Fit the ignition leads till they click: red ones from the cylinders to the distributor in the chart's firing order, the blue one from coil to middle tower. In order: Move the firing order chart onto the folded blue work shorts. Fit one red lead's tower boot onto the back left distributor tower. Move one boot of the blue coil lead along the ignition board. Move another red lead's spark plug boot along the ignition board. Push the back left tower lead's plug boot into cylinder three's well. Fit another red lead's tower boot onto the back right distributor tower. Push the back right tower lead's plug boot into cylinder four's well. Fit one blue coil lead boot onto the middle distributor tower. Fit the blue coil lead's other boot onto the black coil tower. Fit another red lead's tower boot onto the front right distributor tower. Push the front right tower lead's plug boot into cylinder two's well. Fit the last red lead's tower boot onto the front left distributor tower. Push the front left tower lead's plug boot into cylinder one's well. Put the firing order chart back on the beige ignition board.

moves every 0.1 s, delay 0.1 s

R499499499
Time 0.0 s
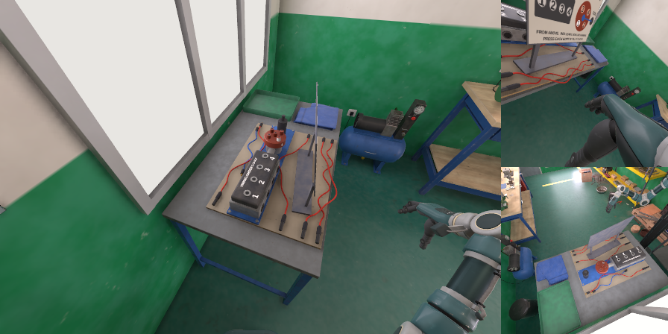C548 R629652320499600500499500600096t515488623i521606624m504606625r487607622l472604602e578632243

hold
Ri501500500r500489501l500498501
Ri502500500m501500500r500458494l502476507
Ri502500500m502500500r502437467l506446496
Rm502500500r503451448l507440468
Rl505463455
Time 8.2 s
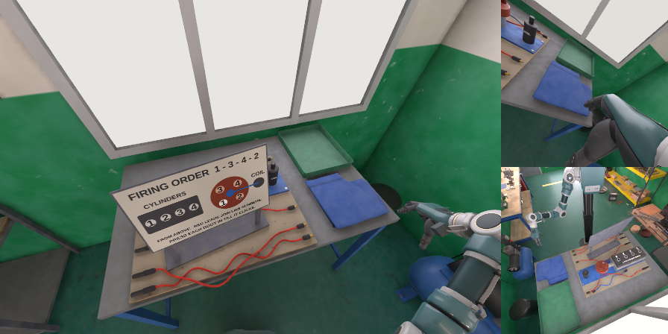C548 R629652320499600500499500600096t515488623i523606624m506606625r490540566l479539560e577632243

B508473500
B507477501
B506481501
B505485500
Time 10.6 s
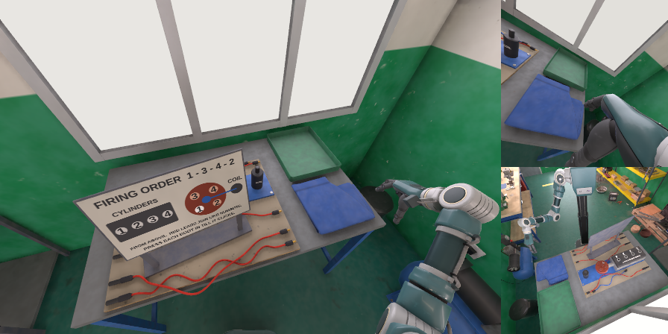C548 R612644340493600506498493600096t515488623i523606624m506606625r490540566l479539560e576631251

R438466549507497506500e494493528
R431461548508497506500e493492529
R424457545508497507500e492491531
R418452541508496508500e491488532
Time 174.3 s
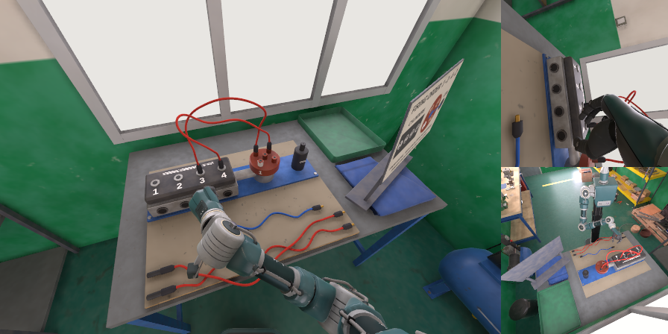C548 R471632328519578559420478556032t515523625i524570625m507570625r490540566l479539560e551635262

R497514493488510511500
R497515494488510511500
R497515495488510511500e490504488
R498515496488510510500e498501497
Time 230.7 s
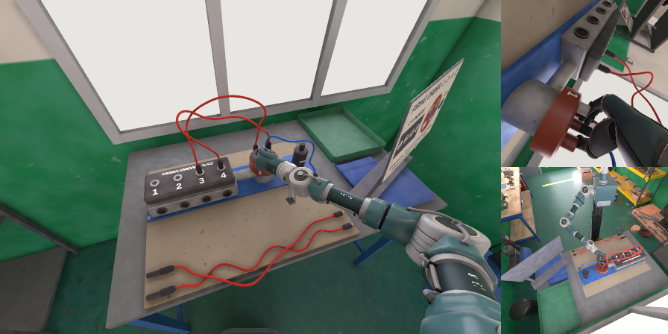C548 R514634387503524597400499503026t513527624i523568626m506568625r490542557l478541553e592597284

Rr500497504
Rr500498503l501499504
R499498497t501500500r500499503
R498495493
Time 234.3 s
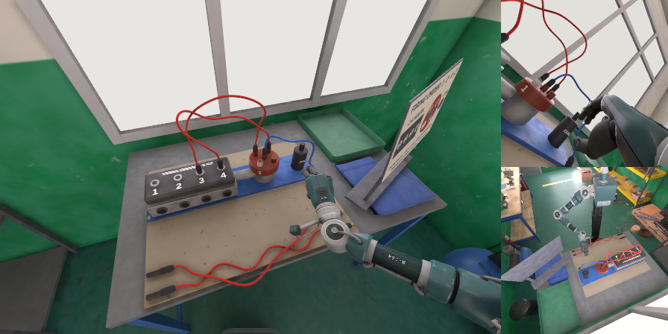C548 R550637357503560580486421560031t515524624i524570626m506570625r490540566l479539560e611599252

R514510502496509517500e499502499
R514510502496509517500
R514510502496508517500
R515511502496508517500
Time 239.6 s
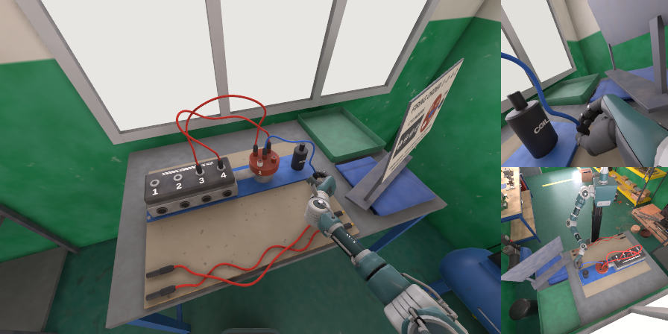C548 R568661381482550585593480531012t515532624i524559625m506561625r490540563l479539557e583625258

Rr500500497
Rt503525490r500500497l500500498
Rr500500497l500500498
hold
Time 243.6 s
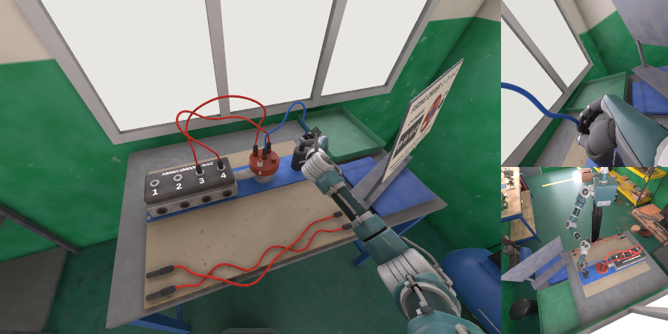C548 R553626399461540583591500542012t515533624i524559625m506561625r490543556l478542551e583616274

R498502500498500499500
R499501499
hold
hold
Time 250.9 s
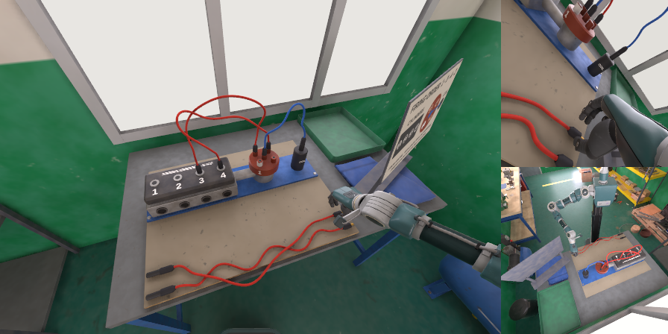C548 R578659340519598508468498595031t515524624i523570625m506570626r490540566l479539560e619580248

R502512498
R500512499500500499500
R500510500
R499506499
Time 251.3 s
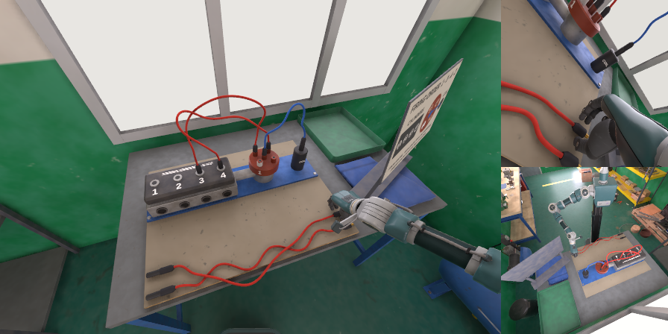C548 R580664339522597509468498595031t515524624i523570625m506570626r490540566l479539560e618583248

hold
hold
Rt500505500i501496500m500494500
R500501499
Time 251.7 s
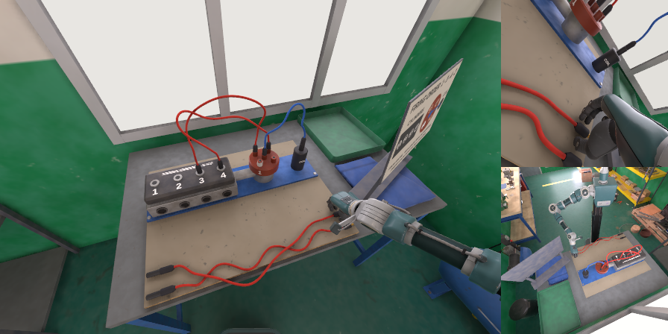C548 R580665340522597509468498595030t515524624i523570625m506569626r490540566l479539560e618584249

Ri500495500m500494500
R499502498t500504500i500494500m500494500
Rt500504500i500494500m500494500
Rt500504500i500493499m500494499
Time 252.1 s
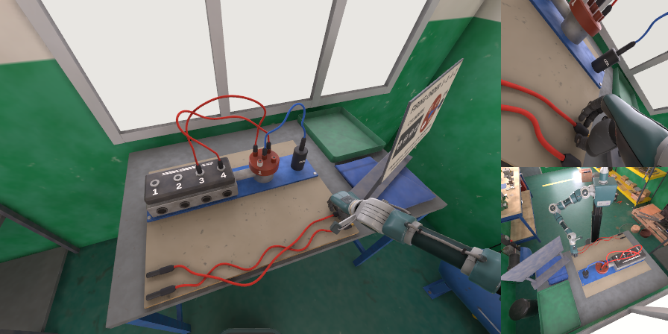C548 R580665340521597510468497595020t515529624i524567626m506561626r490540566l479539560e618584249

Rt500499500i500492499m500499499
Ri500492499
Ri500492499
Ri499492499
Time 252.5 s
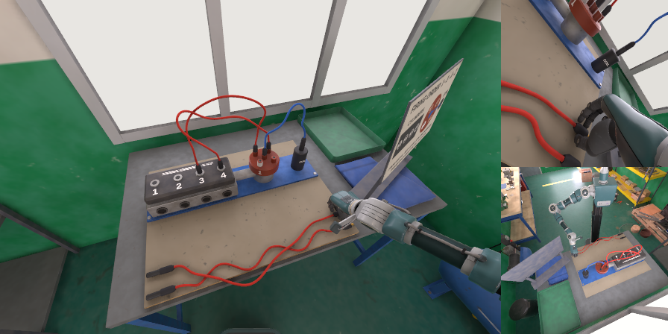C548 R580665340521597510468497595019t515528625i524564626m507560625r490540566l479539560e618584249

Ri499491499
Ri499491499
Ri499490499
Rt500506499i499493498m500498499
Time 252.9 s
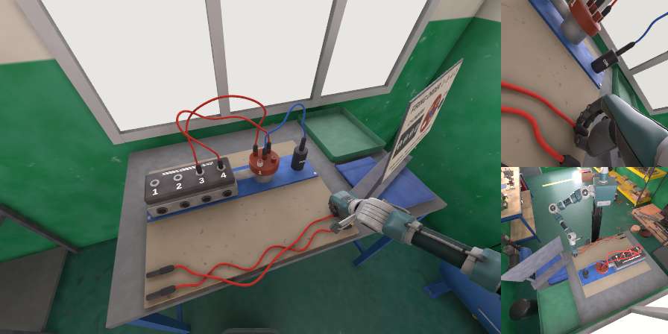C548 R580665340521597510468497595017t515528625i524560627m507560625r490540566l479539560e618584249

Rt501516495i498489495m499493497r500501498l500500498
Rt502525491i497484493m499489495r500500497
Rt503527490i496482493m499488495r500500497l501500497
Ri496482493m499488494r500500497
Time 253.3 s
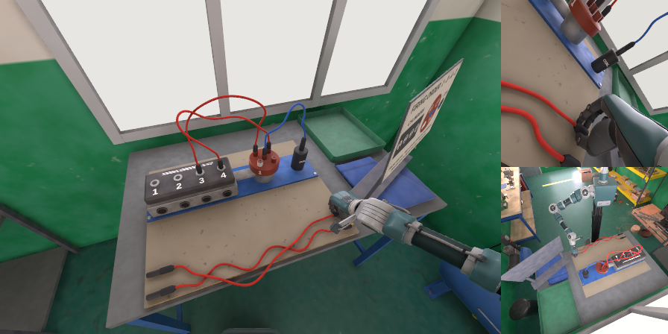C548 R580665340521597510468497595013t515531624i525559627m506559625r490540564l479539558e618584249

R500504496t503525491r500500497l501501497
Rr500500497
Rr500500497l500500498
Rr500501497l500500498
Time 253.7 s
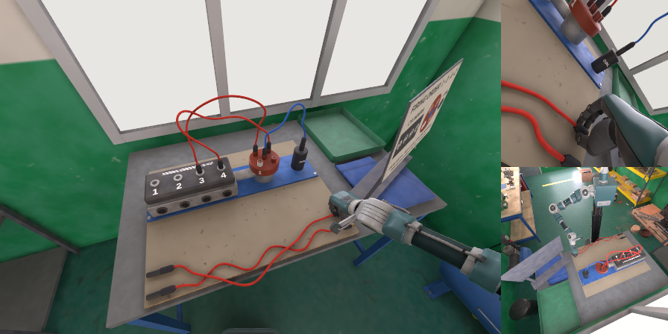C548 R579665340521597510468497595013t515531624i524559627m505559625r490540560l479540555e618584249

R501503496
R501502496
R501501497r499501498l500501498
R500499497
R499493498
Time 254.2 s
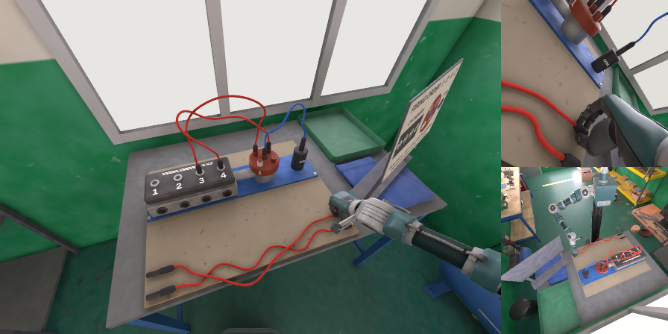C548 R580665340521597510468498595012t515531624i524559627m505559625r490541557l479540552e618584249

R498484499t503522492i497484494m500490496r500502499l500501499
R496477501501502502500t502518494i498487495m500492497
R494476503503504506500
R491476506504507511500
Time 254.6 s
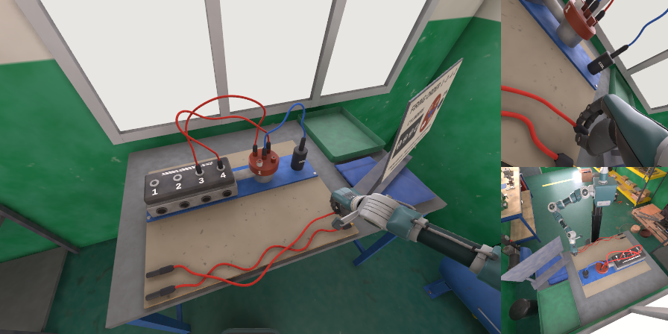C548 R579658340520598510470497595013t515531624i525558626m506559625r490543556l478542551e619581248

R489476508505509514500
R486476508506510515500e503492497
R486476509507510516500
R486476509507510516500
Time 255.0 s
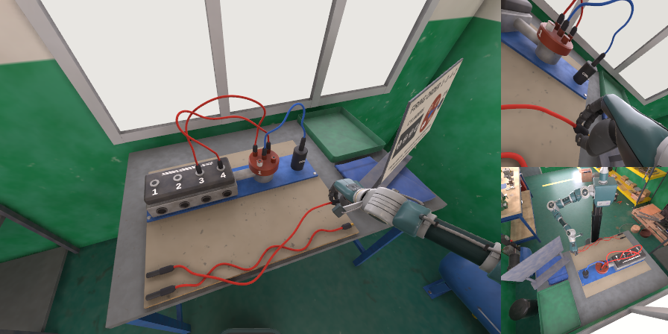C548 R573649344502599516485484598013t514530624i525558626m506559625r490543556l478542551e620579247

R486477508506510516500
R486477509506511516500
R485477509506511516500
R484479510507510516500t504519494
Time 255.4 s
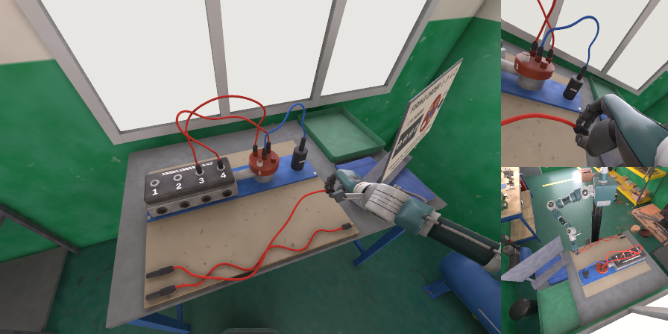C548 R567639349482595526505474596013t514530624i525557626m506559625r490543556l478542551e620579246

R484480510507510516500
R483482510506510516500
R483484511506511516500
R482486512507511516500
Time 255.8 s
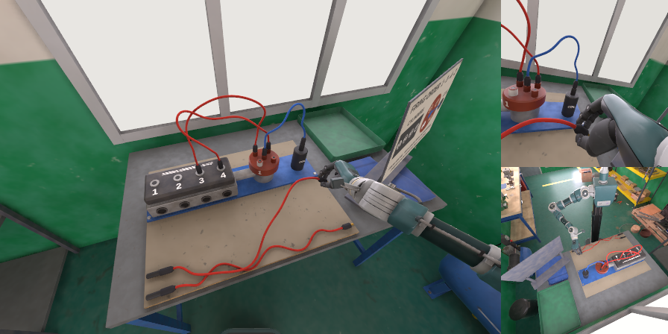C548 R560631354466586539526469592013t514530624i525557626m506559625r490543556l478542551e619584246

R481486513507510516500
R480488513507510516500t505519494
R480490513506511515500
R479491514506511515500
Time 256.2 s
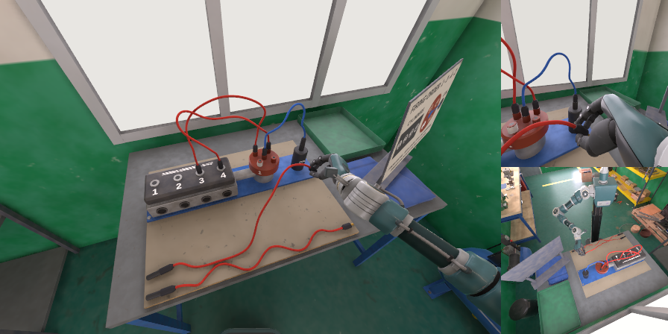C548 R552625360455572552546469583013t514530624i525557626m506559625r490543556l478542551e613597247

R479492515507511516500e471538507
R478494515507510516500t505520494
R477495515507510516500t505521493i496487495m500491496
R476496516506511516500t505520494i496488496
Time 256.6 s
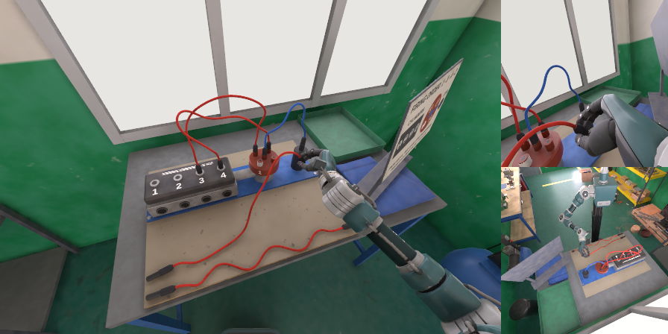C548 R544622368449556566565474572013t514530624i525557626m506559625r490543556l478542551e601613250

R476497516506511516500m500492496
R476497517507511516500
R476497516507511516500t506522493i498488495m499492496e447526508
R476498515507510515500t506524491i498487494m499491495
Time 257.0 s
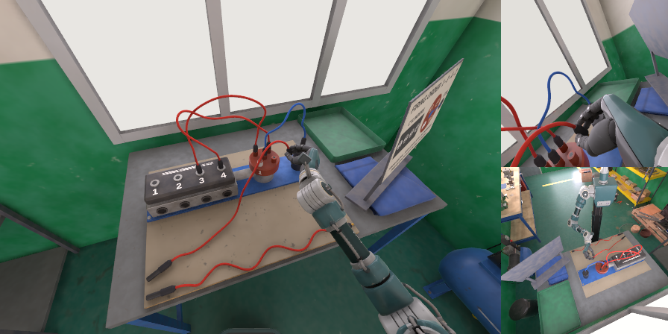C548 R533620376450535579581487557013t514530624i523557626m506558624r490543556l478542551e575631254

R479499514506510515500t506527490i498485494m499490495
R482504512505508512500t506528489m500489495
R486508508503506508500e472507504
R491513504502503504500e492501504
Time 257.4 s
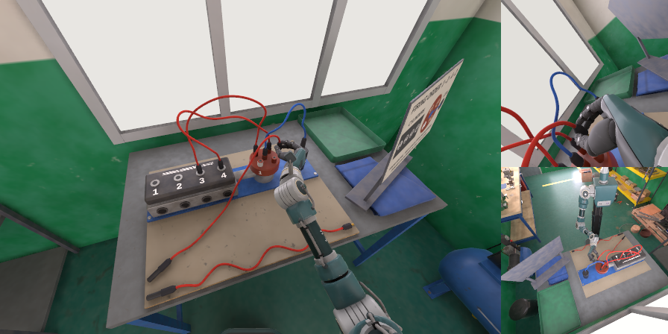C548 R527620382455521586588497547012t515530624i525557626m507558624r490543556l478542551e559636256

R496515502e502499502
R499513500t504520493i496487495m498492496e502499500
Rt504522492m498491496
Rt504520493m499492496
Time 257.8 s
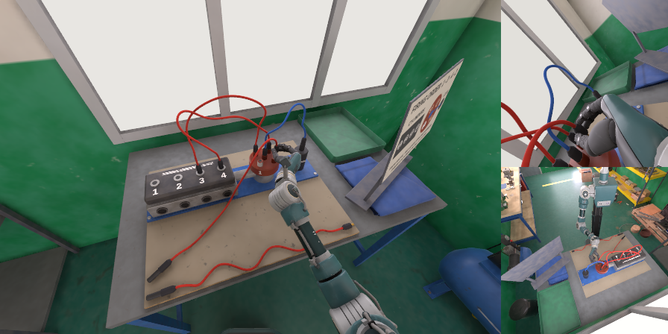C548 R525626383456519588589499545013t515530624i524558626m506558624r490543556l478542551e557636257

Ri498488496m500493497
hold
hold
Ri498487495
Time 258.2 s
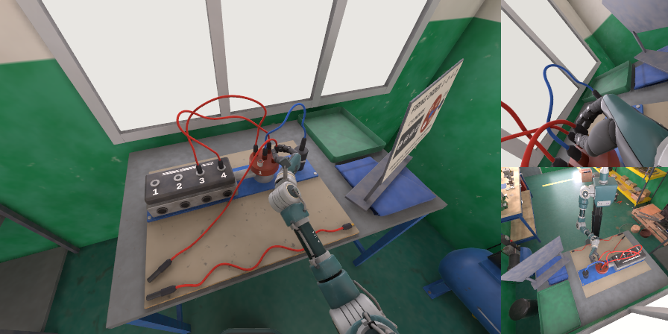C548 R525626383456519588589499545013t515530624i524558627m507558625r490543556l478542551e557636256

Rt504519494
hold
hold
R497500497499500501500
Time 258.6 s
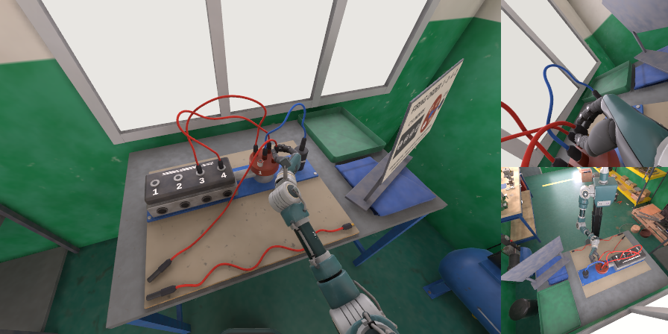C548 R525626383456519588589499545013t515530624i525557626m507558625r490543556l478542551e557636256

R496501495
R495501494498500500500
R496501494
R497501496t505521493
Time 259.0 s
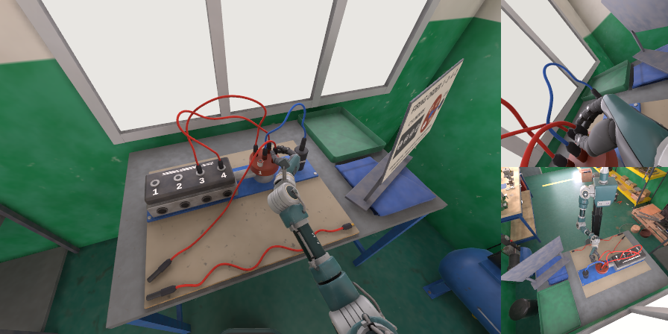C548 R524626381456521587589500545013t515530624i525557626m507558625r490543556l478542551e557636256

R498503498
R499505500m499492496
R499506500499500501500
R500504500497500501500
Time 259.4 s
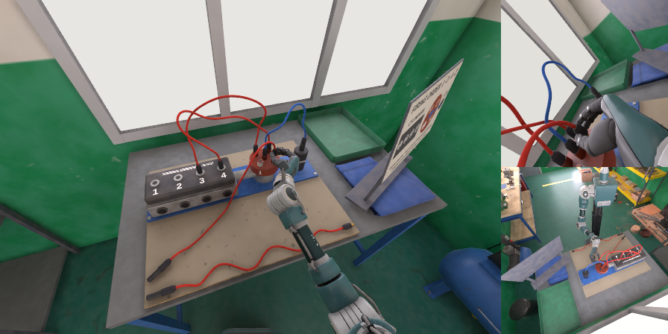C548 R524628381455521587589501545013t515530624i525557626m506558624r490543556l478542551e556637255

R500502501494500501500t506521493
R500501501494500501500
R499501501495500501500t505521493
Rm500493497
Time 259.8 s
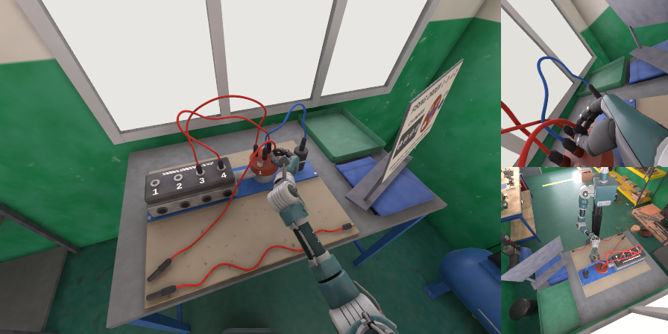C548 R524629382455526585589505545013t516530624i525557626m506558624r490543556l478542551e557636257

hold
Rt504522492i496488495
R499500499t504525491i496487494m499492496
Rt505530488i496484493m499489495
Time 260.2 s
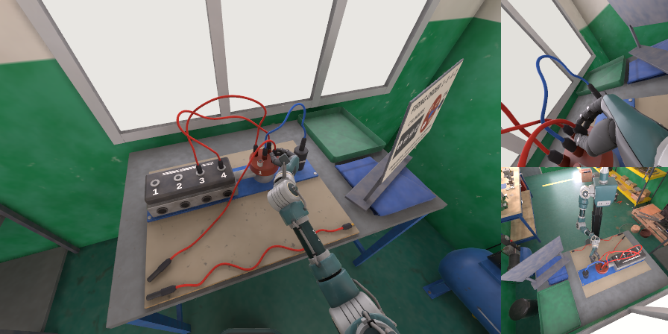C548 R524629382455528585589506545013t516530624i524557626m507558624r490543556l478542551e557636257

R498503499t505531487i496482493m499488494
R497507499
R497510499t505531487m498488494
R497511499
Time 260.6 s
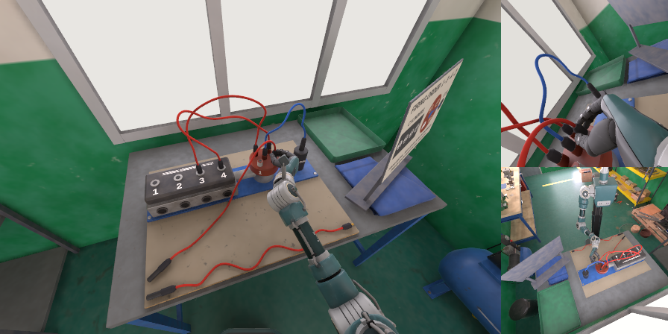C548 R523631382455527585589506545012t516531624i523558626m507558624r490543556l478542551e557636257

R497513499e500501499
R497514499
R497512499
hold
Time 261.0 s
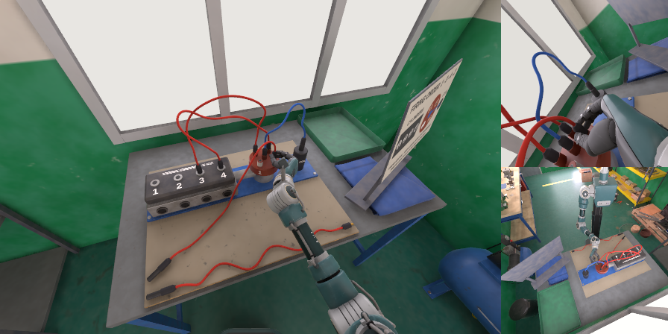C548 R523632382455526585589505545012t517531624i523559627m506558624r490543556l478542551e556636257

hold
Rt502529488i497480492m499487494
R496509499
R497505499
R497500499t500530487i493481491
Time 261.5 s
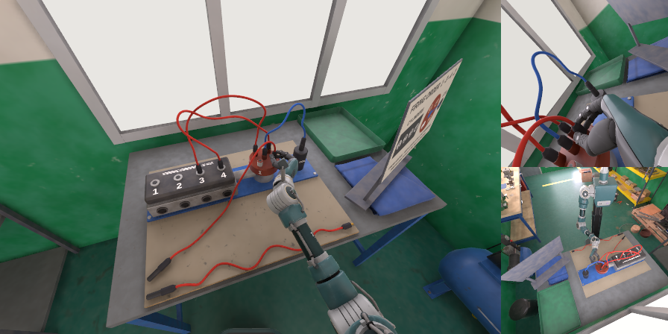C548 R523633382455526585589505545012t519531624i527558627m506558625r490543556l478542551e556636257

R498497500
R498496499
R498499499i499482493
R498501499
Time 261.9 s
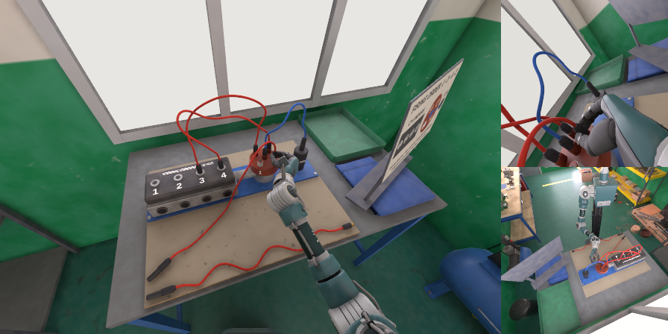C548 R524632382455528585589506545012t515531624i520558626m506558625r490543556l478542551e557636257

R498502498
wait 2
Rt501515495i499490497m500493497
R499501499t499500500i499500500m500499500
Rt500499500i500501500m500501500
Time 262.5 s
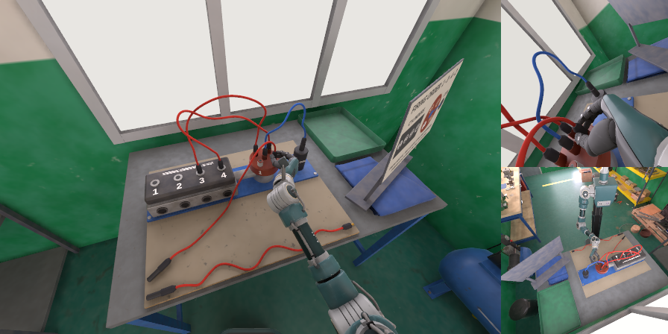C548 R524632382455528585589506545013t516531624i523559627m506559625r490543556l478542551e557636257

R499500499t499499500i499502500m500502500
Rt500499500i500502500m500502500
Rt500498500i500502500m500503500
R499499499t499492500i500510499m500509500r500498504l500499503
Rt499493500i501509499
